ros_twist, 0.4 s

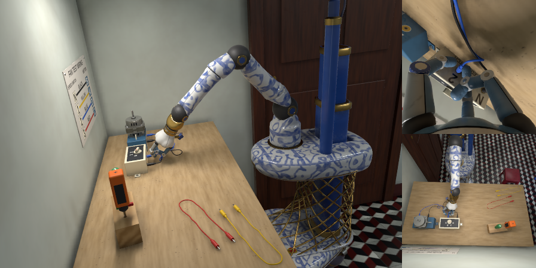R 666 -16 28, 53 -23 -81, 0 96 -27, 24, tips 0 -34 141, -18 -10 95, 0 -5 139. Base. Camera 601 1303 664, -11 -92 -39, -98 16 -10

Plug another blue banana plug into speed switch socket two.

twist: {linear: {x: 0.000, y: 0.000, z: 0.000}, angular: {x: 0.00, y: 0.00, z: 0.00}}
gripper: {position: 0.023}
thumb: {thumb_x: 0.000, thumb_y: 0.009, thumb_z: 0.004}
index: {index_x: 0.000, index_y: 0.000, index_z: 0.000}
middle: {middle_x: 0.007, middle_y: 0.037, middle_z: 0.011}
cmd_vel: {linear: {x: 0.000, y: 0.000}, angular: {z: -0.002}}
